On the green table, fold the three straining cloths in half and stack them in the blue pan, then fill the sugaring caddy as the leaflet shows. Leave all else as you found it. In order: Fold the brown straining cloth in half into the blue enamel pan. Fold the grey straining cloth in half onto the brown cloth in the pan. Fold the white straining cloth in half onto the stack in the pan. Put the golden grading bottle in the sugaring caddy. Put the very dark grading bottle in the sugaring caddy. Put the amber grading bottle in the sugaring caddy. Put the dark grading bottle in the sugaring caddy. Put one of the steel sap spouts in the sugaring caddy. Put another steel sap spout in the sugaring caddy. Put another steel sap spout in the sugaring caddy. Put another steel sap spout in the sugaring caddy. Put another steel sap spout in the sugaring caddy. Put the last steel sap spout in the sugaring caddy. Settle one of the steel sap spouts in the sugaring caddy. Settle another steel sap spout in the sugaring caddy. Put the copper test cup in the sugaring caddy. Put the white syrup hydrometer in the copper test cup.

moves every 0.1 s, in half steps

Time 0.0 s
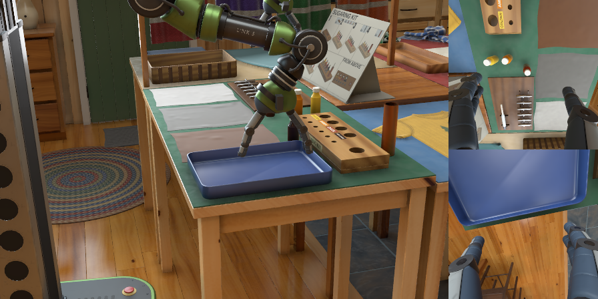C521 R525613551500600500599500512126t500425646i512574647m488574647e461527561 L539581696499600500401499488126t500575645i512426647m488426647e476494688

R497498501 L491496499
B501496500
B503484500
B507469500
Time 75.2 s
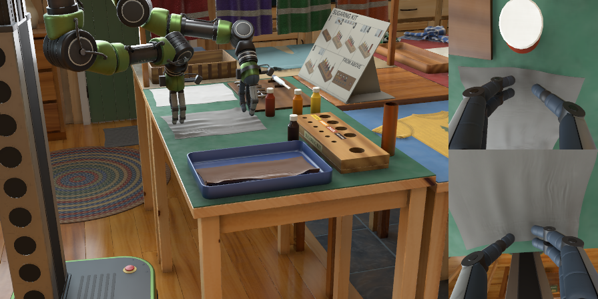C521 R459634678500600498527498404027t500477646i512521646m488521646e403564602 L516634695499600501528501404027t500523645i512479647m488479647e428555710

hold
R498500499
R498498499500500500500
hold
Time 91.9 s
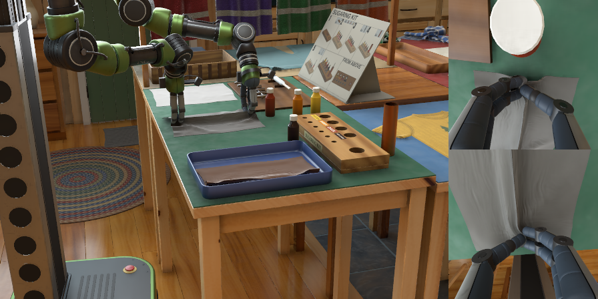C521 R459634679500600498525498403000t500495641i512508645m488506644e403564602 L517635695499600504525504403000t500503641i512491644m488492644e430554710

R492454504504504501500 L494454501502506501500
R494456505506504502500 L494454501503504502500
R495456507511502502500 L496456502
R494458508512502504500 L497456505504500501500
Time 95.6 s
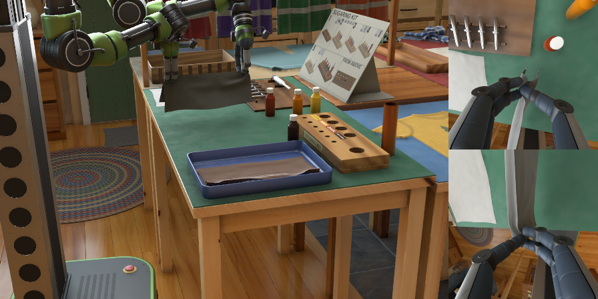C521 R454606695493595529522530407000t500495641i512508645m488506644e402564601 L512606709497599513522514403000t500503641i512491644m488492644e424557712

hold
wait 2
R497502501 L499502502
R496506502 L498506503
R495514504503500499500 L498512506502500501500
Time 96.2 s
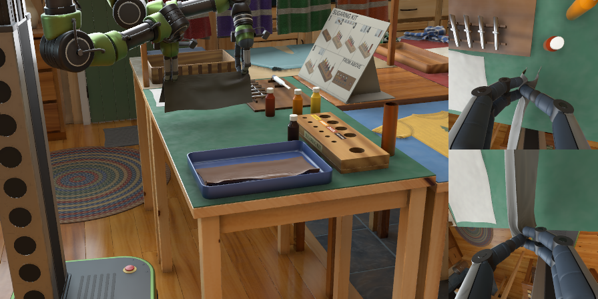C521 R454606695493595529522530407000t500495641i512508645m488506644e402564601 L512606709497599513522514403000t500503641i512491644m488492644e424557712

R497520505 L500518507
R497524505 L499520509
R495524507 L499520509503500499500
R494520505 L500516507503500499500
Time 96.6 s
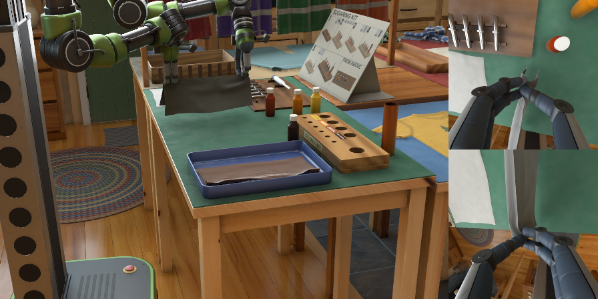C521 R454610696493595530522531407000t500495641i512508645m488506644e402564601 L513610710496599514522514404000t500503641i512491644m488492644e425557713

R495514504 L499512504
hold
L499502502
hold
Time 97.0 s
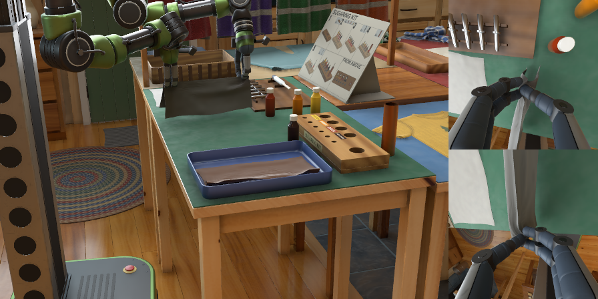C521 R453611697493595530522531407000t500495641i512508645m488506644e402564601 L513611711496599515522515404000t500503641i512491644m488492644e425557713

hold
hold
hold
hold
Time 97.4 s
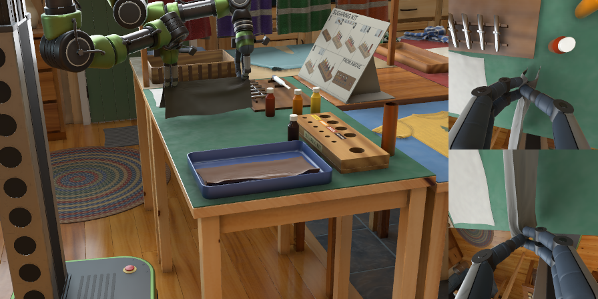C521 R453611697493595530522531407000t500495641i512508645m488506644e402564601 L513611711496599515522515404000t500503641i512491644m488492644e424557713

B500499500
B501494500
B502484500
B503473500
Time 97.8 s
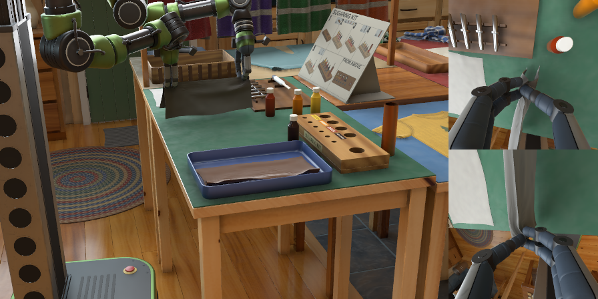C521 R454612696493595530522531407000t500495641i512508645m488506644e402564598 L513611710496599514522515404000t500503641i512491644m488492644e425557710

B504463500
B505455500
L500498493 B506447501
B506441501
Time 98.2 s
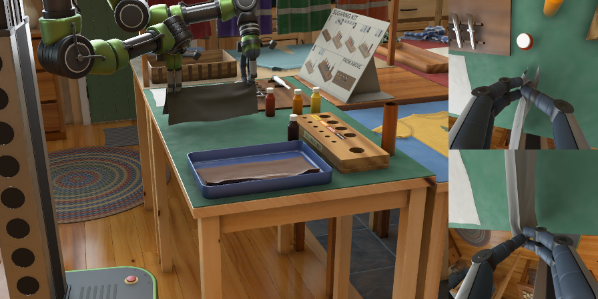C521 R458611677493595530522531407000t500495641i512508645m488506644e406564581 L517611691496599515522515404000t500503641i512491644m488492644e429557693

B507435501
B507432500
B508429500
B508428500
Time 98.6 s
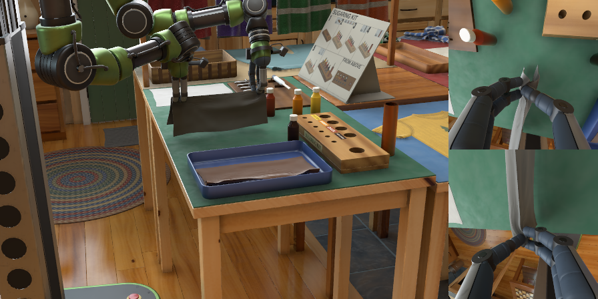C521 R464611651493595530522531407000t500495641i512508645m488506644e413564554 L523611665496599515522515404000t500503641i512491644m488492644e435557666

B508429501
B507432501
B506435500
B506440500
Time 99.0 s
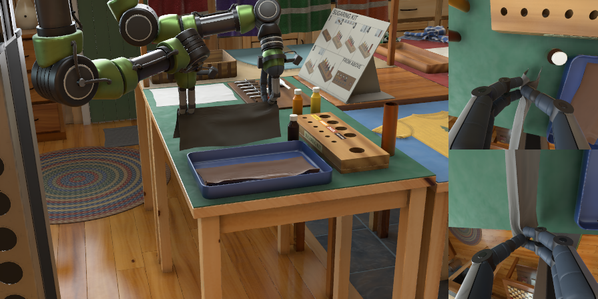C521 R471611622493595530522531408000t500495641i512508645m488506644e419564526 L530611637496599515523516404000t500503641i512491644m488492644e441557638

B506447500
B505455500
B504464500
B503474500
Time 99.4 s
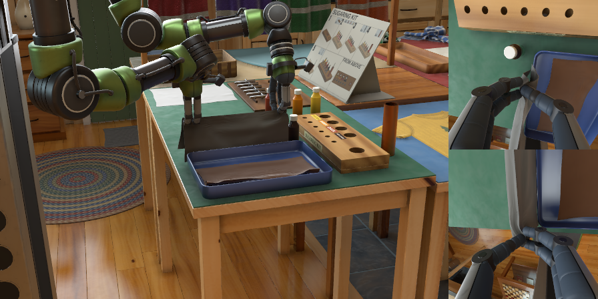C521 R475611603493595531522531408000t500495641i512508645m488506644e424564507 L534611617496599515523516404000t500503641i512491644m488492644e446557619

B502484500
hold
hold
hold
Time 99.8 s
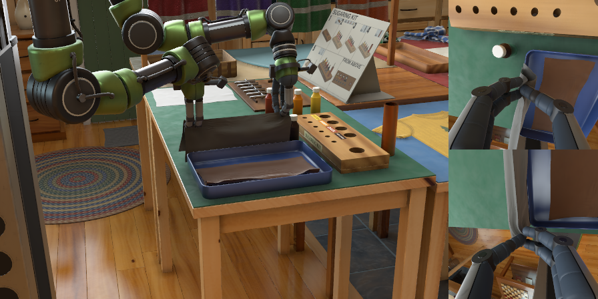C521 R476611599493595530522531408000t500495641i512508645m488506644e425564503 L535611614496599515523515404000t500503641i512491644m488492644e447557615

hold
L499498497
hold
hold
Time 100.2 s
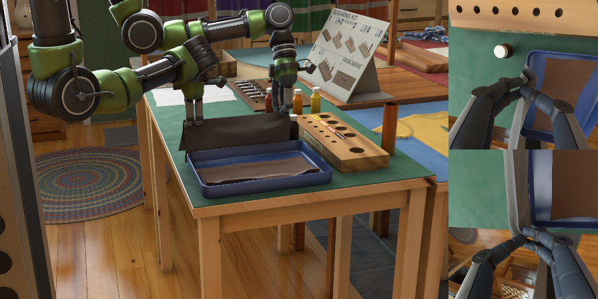C521 R476611600493595530522531407000t500495641i512508645m488506644e425564503 L535611614496599515523515404000t500503641i512491644m488492644e447557615

hold
hold
hold
R498500499
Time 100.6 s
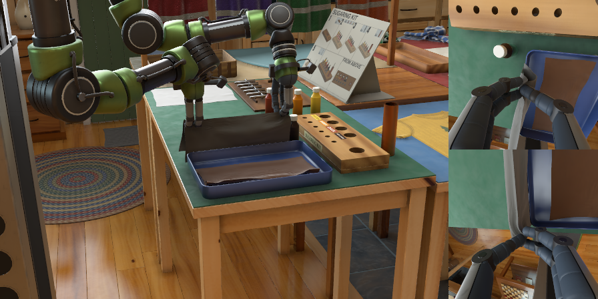C521 R476611600493595530522531407000t500495641i512508645m488506644e425564503 L535611614496599515523515404000t500503641i512491644m488492644e447557615

R503500495 L503498495
R510500490 L510498490
R517500485 L519500484503500499500
R524502480 L524502480504500501500
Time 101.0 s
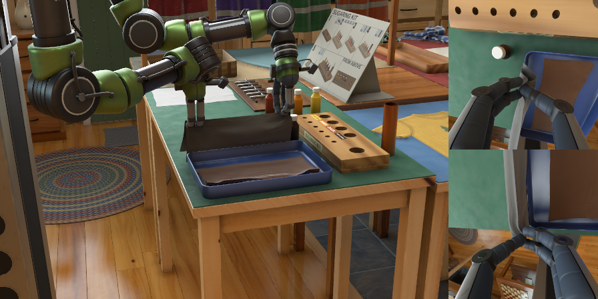C521 R477612599493595530522531408000t500495641i512508645m488506644e425564503 L536611613496599515523515404000t500503641i512491644m488492644e448556615

R526504477 L524504475
R525506474 L524504473504500501500
R521506473 L522506472504500501500
R517508473 L518506471504500501500
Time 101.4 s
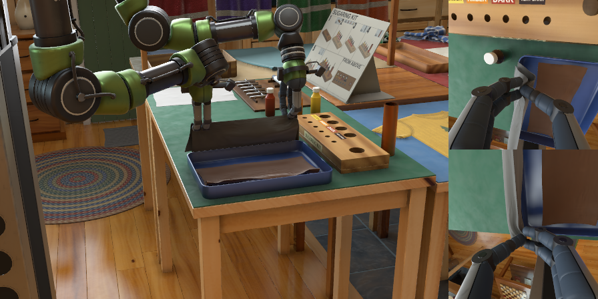C521 R481613595493595530522531408000t500495641i512508645m488506644e425564504 L540612609496598517523518404000t500503641i512491644m488492644e452554614

R513510470497500501500 L514510469
R512512469 L513510467503500499500
R510514468 L510514468
R510516468498500499500 L510516468503500499500
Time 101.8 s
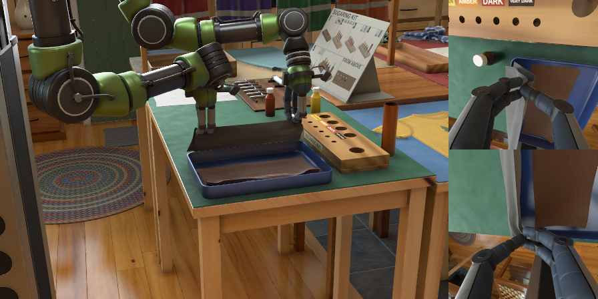C521 R484614591493595529522530407000t500495641i512508645m488506644e425564503 L542614605495598519522520405000t500503641i512491644m488492644e455553612

R507518468498500499500 L509518470
R507520468 L509518470503500499500
R506520470498500499500 L507518468503500499500
R505520472 L506520470504500501500
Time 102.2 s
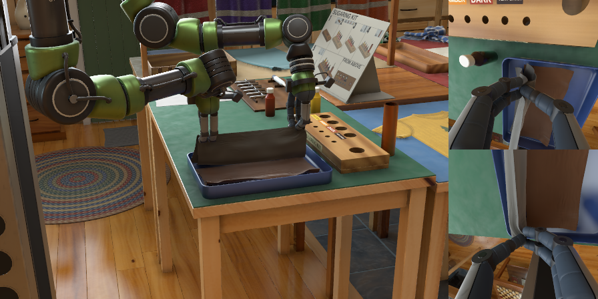C521 R485617586493596529522530407000t500495641i512508645m488506644e423564502 L544617600495598520522521405000t500503641i512491644m488492644e456552610

R505522472498500499500 L506522470
R505524472 L505524472504500501500
R504526473497500501500 L507524473504500501500
R504526473 L505524475504500501500
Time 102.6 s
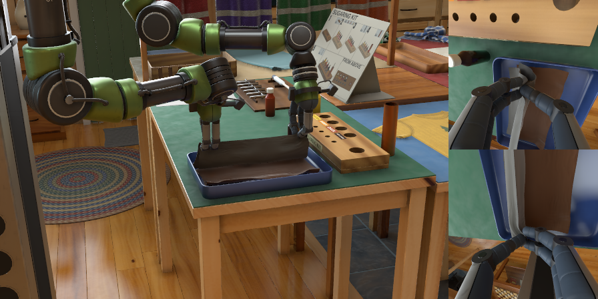C521 R486621582493596528522529407000t500495641i512508645m488506644e422564501 L545621596494597523522523405000t500503641i512491644m488492644e459551608

R504526473496500499500 L504524473504500501500
R504524473 L504524473504500501500
R504524473 L504524473
R504524473 L507524473
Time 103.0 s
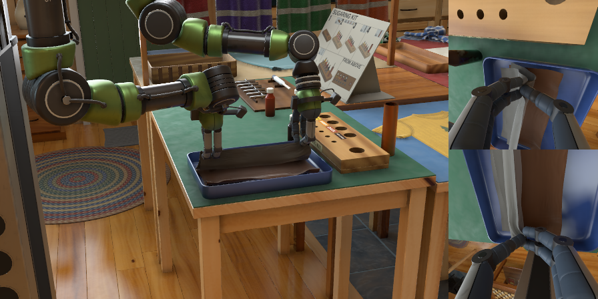C521 R487625578493596527522527406000t500495641i512508645m488506644e422564501 L546624592494597525522525406000t500503641i512491644m488492644e461549605

R504524473498500499500 L504524473
R504526473 L505524475
R504524473 L505522472
R504524473498500499500 L505522472
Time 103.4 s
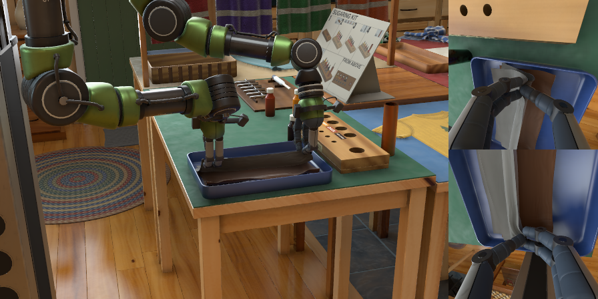C521 R488629574494596526522527406000t500495641i512508645m488506644e421564501 L547629588494597525522526406000t500503641i512491644m488492644e464547603

R505522472 L505522472
R505522472 L507520473
R505518472 L507518473
R505516475 L505514475
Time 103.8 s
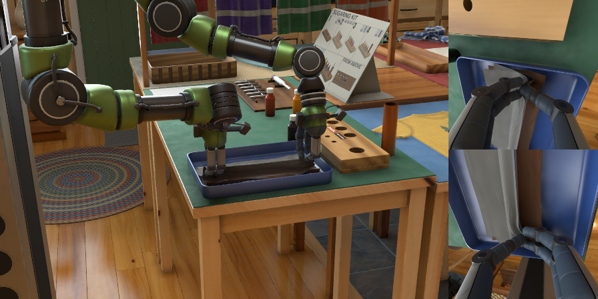C521 R489632570494596526522526406000t500495641i512508645m488506644e421564501 L548632584494597525522526406000t500503641i512491644m488492644e468544601

R502512480 L502510480
R501508484 L501508484
hold
hold
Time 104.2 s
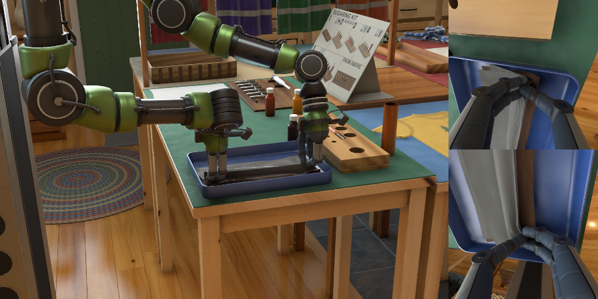C521 R490634566494596526522526406000t500495641i512508645m488506644e420564501 L549634581494597525522526406000t500503641i512491644m488492644e470542599

R498500499
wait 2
R499500497t500516491i500485493m500486493 L499498497t500485492i500514494m500515494
R499498494t500505497i500494497m500495497 L499498494t500496498i500506498m500506498
R498498492t500491503i500506501m500507501 L500496493t500510503i500495501m500494501
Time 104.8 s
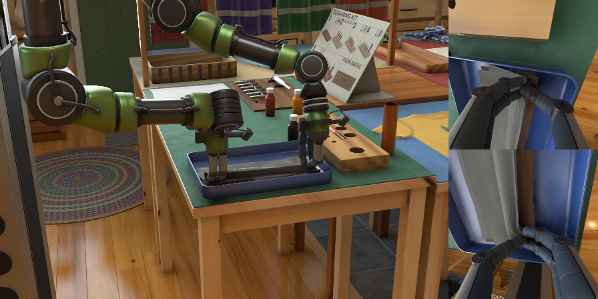C521 R490634566494597525522526406000t500495641i512508645m488506644e420564501 L549634580494597525522526406000t500504641i512491645m488492645e470541599

R498496492t500488504i500508502m500509502 L500496493t500513504i500493502m500492502
R500494493t500482504i500514502m500515502 L500494493t500519504i500487502m500487501
R501490496498500499500t500491502i500507501m500508502 L499490494t500509502i500493501m500493501
R499482497t500494501i500506501m500507501 L498480496498500499500t500506501i500494501m500494501
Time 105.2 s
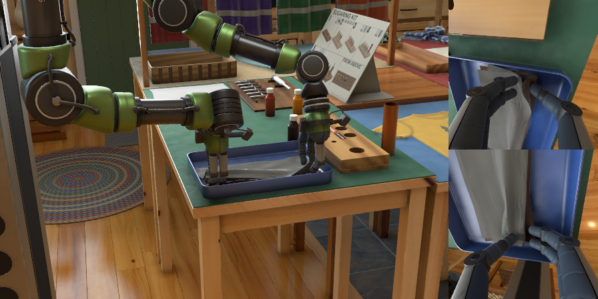C521 R490634565494597525522526406022t500480645i512519647m488518646e420564501 L549634579494597525522526406022t500520645i512481646m488482646e471541599

R498470499496500499500t500497500i500504500 L497468501496500499500t500503500i500497500m500496500
R499460502491500499500i500503500m500503500 L496458502492500497500m500497500
R497452505489500498500 L495452507489500498500
R493452517486500495500 L493452517488500496500i500499500
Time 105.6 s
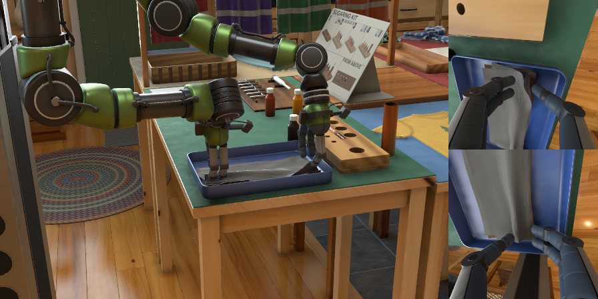C521 R490629565494597522522523405028t500477646i512522647m488522647e419564500 L549628579495597522522523405027t500523645i512479647m488478647e467544600

R490456532483500496500 L488456531485500497500
R487464544483500496500 L487464544485500497500
R485472553485500497500 L485472553485500497500
R486480551489500498500 L486480551488500496500
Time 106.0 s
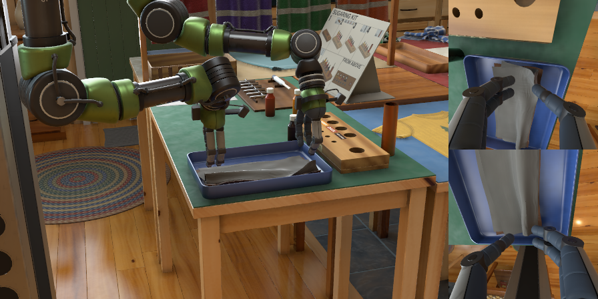C521 R489623570497599514523514404028t500477646i512522647m488522647e421564501 L548623584497599514523515404028t500523645i512478647m488478647e461549605

R488486543492500497500 L488486543489500498500
R491492528 L491492528
hold
R497498505
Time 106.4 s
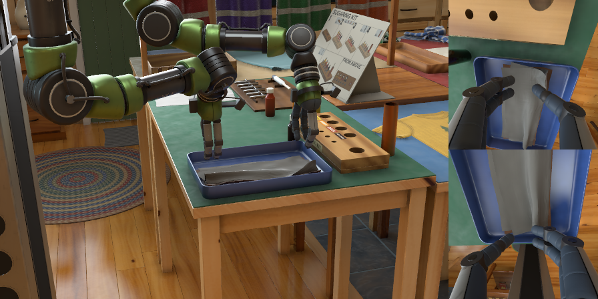C521 R487621575498599510523510403028t500477646i512522647m488522647e423564502 L547621589498599510523510403028t500523645i512478647m488478647e459551608

hold
hold
R497506505496500499500t500502499i500498499m500498499 L494506501498500499500t500498500i500502500m500502500
R495514511493500500500t500507498i500495499m500495499 L489514502497500498500t500493498i500505499m500505499
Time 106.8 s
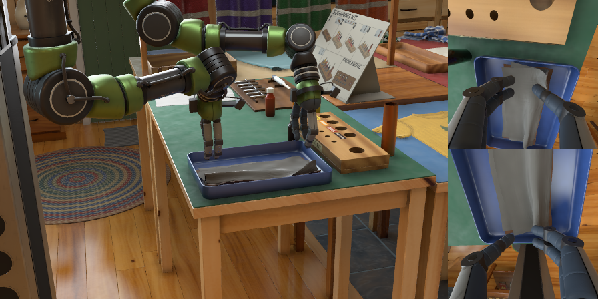C521 R487621575498599510523510403028t500477645i512521647m488522647e423564502 L547621589498599510523510403027t500523645i512478647m488478647e458551608

R493526517487500498500t500501500i500499500m500499500 L484528506492500497500t500498500i500501500m500501500
R492536522485500497500t500508497i500494498m500494498 L481536506489498498500t500491497i500507498m500507498
R492542522483498496500t500500501i500498500m500498500 L483542507489498498500t500499501i500502500m500502500
R491546516485498497500t500502501i500497501m500497501 L484546506489498498500t500497501i500504501m500504501
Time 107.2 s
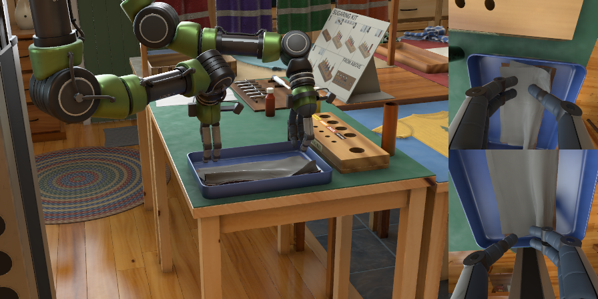C521 R487626578499600503523503403017t500483643i512517645m488517645e425564504 L544626590499600505523506403015t500516644i512484645m488484645e456552609

R495544511489500498500t500501502i500498501m500498501 L488544504t500501501i500499501m500499501
R494542505494500498500t500500501i500500501m500500501 L490542500t500491497i500507498m500507498
R496534502t500508497i500494498m500494498 L493532500t500497499i500503499m500503499
R494526501t500501500i500499500m500498500 L496524499t500491497i500508498m500508498
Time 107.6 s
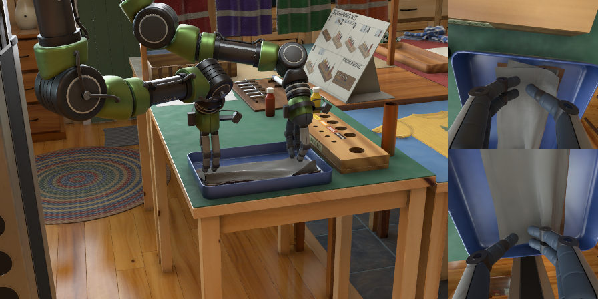C521 R486633579500600498523498403014t500484645i512515646m488515646e427564506 L543633590499600502524502403007t500512643i512487645m488487645e456552610

R497516501t500505499i500496499m500496499 L497514501t500501501i500500501m500500501
Rt500509497i500493498m500493498 Lt500504502i500497501m500498501
Rt500498501i500501501m500501501
L498500499
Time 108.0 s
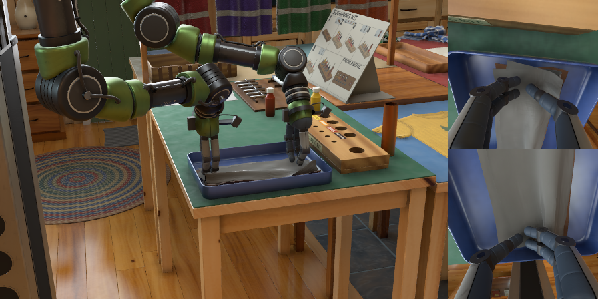C521 R486635579500600498523498403002t500491643i512510645m488510645e427564506 L543635590499600502524502403008t500513645i512487646m488488646e456552610

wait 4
L497500501
hold
R498500499
L498500499
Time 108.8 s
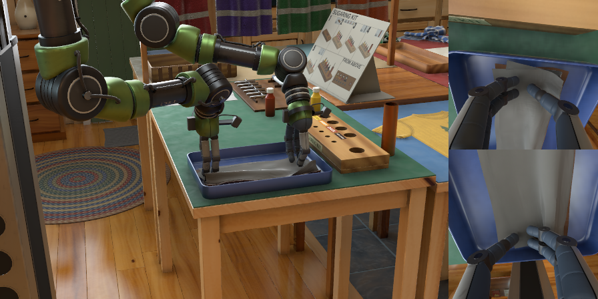C521 R486635579500600498523498403012t500485645i512514647m488514647e427564506 L543635590499600502524502403012t500515645i512485646m488486646e457552610

R498502499 L498502499
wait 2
R497500501 L498500499
hold
R497500501 L497502501
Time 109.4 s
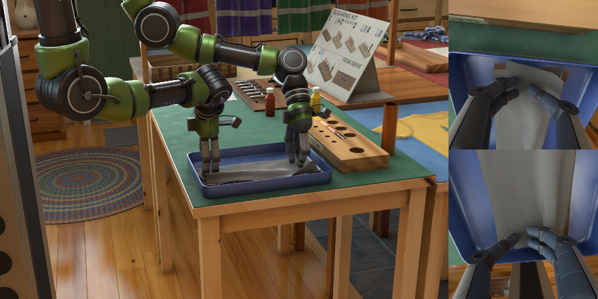C521 R486636579500600498523498403012t500485645i512514647m488514647e427564506 L543636590499600502524502403012t500515645i512485646m488486646e457552610

hold
hold
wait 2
R499500502 L499500497
R499500504 L501500496
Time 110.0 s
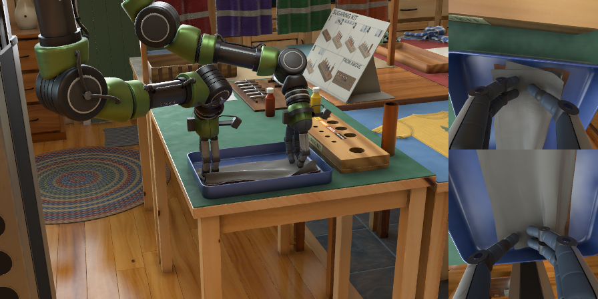C521 R486636580500600498523498403012t500485645i512514647m488514647e428564506 L543636590499600502524502403012t500515645i512486646m488486646e457552610

R500500507 L502500494
R500500507 L500500493
R500500507 L500500493t500501500
R500500507 L500500493i500501501
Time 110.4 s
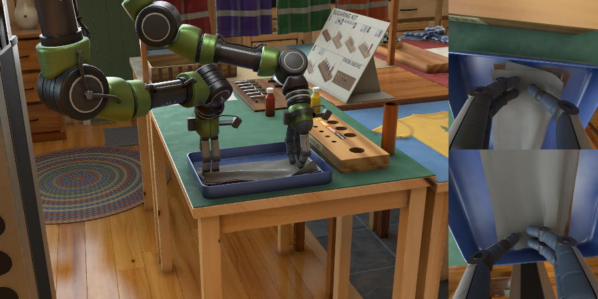C521 R486636581500600498523498403012t500485645i512514647m488514647e428564507 L543636590499600502524502403012t500515645i512485646m488486646e458551610

R500500507 L500500493
R500500507 L500498493
R500500507 L500500493
R500500507 L500500493t500501501
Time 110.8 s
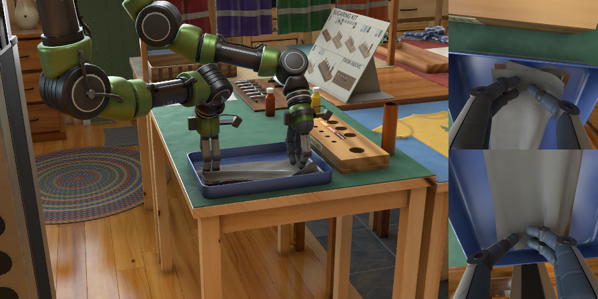C521 R486636582500600498523498403012t500485645i512514647m488514647e429564507 L543636589500600502524502403012t500515645i512486647m488486646e458551609

R498500506
Li500499500
hold
hold
R498500499
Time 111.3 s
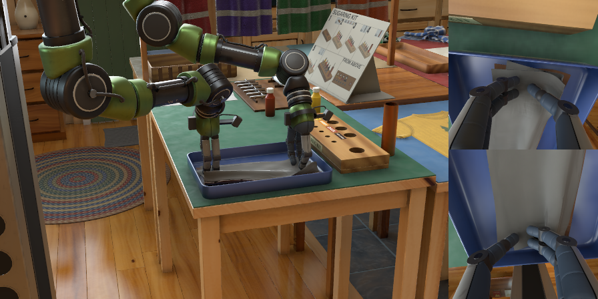C521 R486636583500600498523498403012t500485645i512514647m488514647e429564508 L544636588500600502524502403012t500515646i512486647m488486646e458551609

R498500496 L498500503
R499500494 L495500507
R498500492 L495500511
R498500489 L494498513
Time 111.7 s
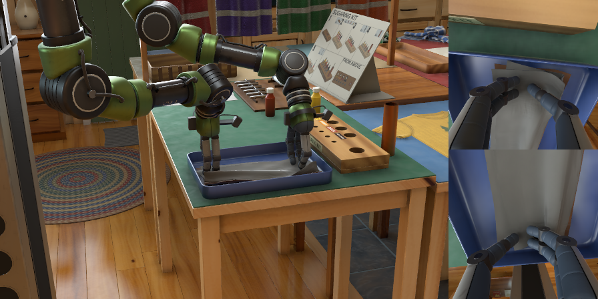C521 R486636582500600498523498403012t500485645i512514647m488514647e429564507 L543636589500600502524502403012t500516646i512486646m488486646e458551609

R498500489 L494500513
R498500489 L494500513t500500499
R498500489 L495500511
R500500490 L495498511i500498501
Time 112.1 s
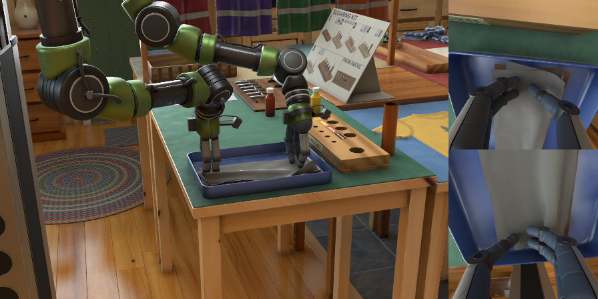C521 R486636580500600498523498403012t500485645i512514647m488514647e428564507 L543636591500600502524502403012t500516645i512486646m488486646e457552610

R498500492
hold
Rt500500501 L496500502
L497500501
hold
Li500499500
L498498499
